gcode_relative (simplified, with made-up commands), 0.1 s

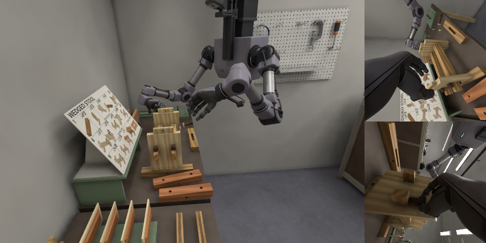R 551 -125 980, 49 79 -37, -78 59 23, 5, tips 16 33 124, 22 61 125, 5 45 62, -12 43 55, -28 40 51. L 574 246 1106, 67 -26 -70, 36 93 0, 46, tips 15 -16 124, 23 -77 125, 5 -77 125, -14 -78 122, -35 -78 109. Base. Camera 1060 833 1416, -53 -75 -40, -80 59 -5

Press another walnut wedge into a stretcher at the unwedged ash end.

T1 G91 G1 X0.5 Y0.6 Z-2.0 A0.0 B0.0 C0.0 S0.0
T2 G91 G1 X0.0 Y0.0 Z0.0 A0.0 B0.0 C0.0 S46.2
